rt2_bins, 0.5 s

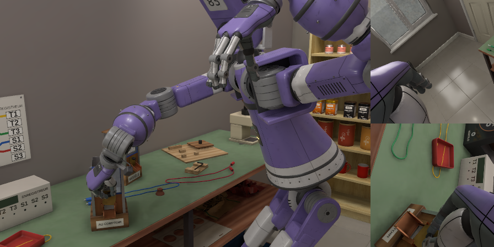R 528 52 128, -24 -57 -78, 94 6 -34, 0, tips 15 37 124, 16 59 125, 6 45 62, -10 44 56. L 224 459 529, 0 0 -100, -82 -57 0, 96, tips 15 12 123, 21 -106 124, 4 -106 125, -13 -107 122. Base. Camera 379 1155 611, -8 -97 -23, -100 9 -2

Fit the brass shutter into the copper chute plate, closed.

0 132 128 115 130 155 131 255 128 128 128 128 128 128 128 128 128 128 128 128 128 128 128 128 128 128 0 128 128 128 128 128 128 128 128 128 128 128 128 128 128 128
